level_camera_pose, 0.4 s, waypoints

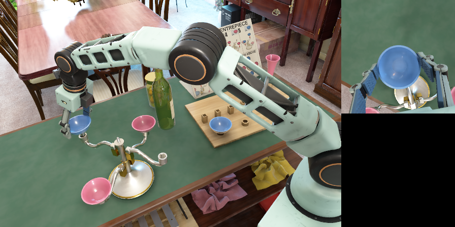R -373 574 659, -32 94 16, 43 0 90, 88. Base. Camera 819, -7 65 76, 99 10 0
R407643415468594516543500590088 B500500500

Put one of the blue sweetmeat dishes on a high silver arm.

R407646415468594516543500590083
